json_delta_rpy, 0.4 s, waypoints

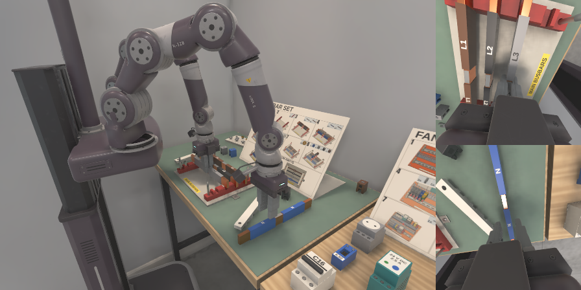R 372 -393 933, 0 0 -100, 16 -99 0, 30. L 314 -51 917, 0 0 -100, -99 -17 0, 10. Base. Camera 60 -855 1361, 33 87 -38, 93 -37 -6

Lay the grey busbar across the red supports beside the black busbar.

{"right": {"position": {"x": 0.2, "y": -0.6, "z": -0.4}}, "left": {"position": {"x": -0.2, "y": -0.3, "z": -5.8}, "rotation": {"roll": 0.1, "pitch": 0.0, "yaw": 0.0}, "grip": 0.00}, "base": {"forward": -0.1, "left": -0.2, "turn_left": 0.0}}
